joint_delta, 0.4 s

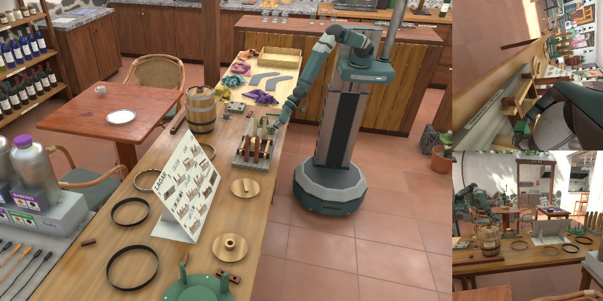R joints 44 59 90 -19 -49, 537 -489 101, -6 -57 -82, 99 -13 2, 7, tips 15 30 124, 16 59 126, 6 44 67. Torso joints 758. Base. Camera 2135 -518 1049, -81 -12 -57, -15 99 0

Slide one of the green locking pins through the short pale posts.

R507507481512499493t502504499i501496499m500500500 B500500500
